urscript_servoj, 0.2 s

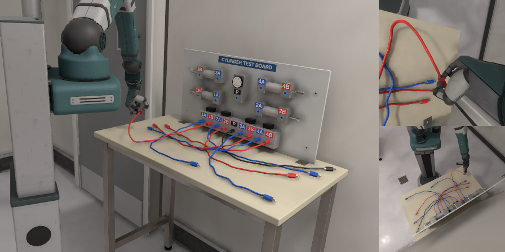R joints -58 55 99 6 -99, 391 453 948, 70 -1 -72, -61 51 -61, 2, tips 20 35 105, 18 59 108, 6 45 62. Torso joints 824. Base. Camera -115 -1030 1396, 43 85 -31, 90 -43 5
servoj([-1.0039, 0.9521, 1.7355, 0.0962, -1.7235])
rq_move(250)
set_thumb([0.020, 0.035, 0.105])
set_index([0.018, 0.059, 0.108])
set_middle([0.006, 0.045, 0.062])
set_torso([0.824])
set_base([0.000, 0.000, 0.0000])

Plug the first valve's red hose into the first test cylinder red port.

servoj([-1.0576, 1.0565, 1.6591, 0.0420, -1.7401])
rq_move(255)
set_thumb([0.020, 0.047, 0.099])
set_index([0.021, 0.046, 0.100])
set_base([0.000, 0.000, -0.0005])
